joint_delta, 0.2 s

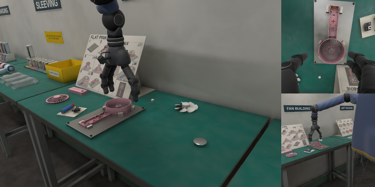R joints 109 -4 -110 86 -69 20 78, 727 241 87, -1 1 -100, -20 98 2, 125, tips 0 -75 177, 15 72 178, -15 72 178. Torso joints 595. Base. Camera 359 -445 376, 52 78 -36, 81 -58 -7

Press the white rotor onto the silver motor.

R500507494488499505482487t500505499i500489500m500489499 B500500500
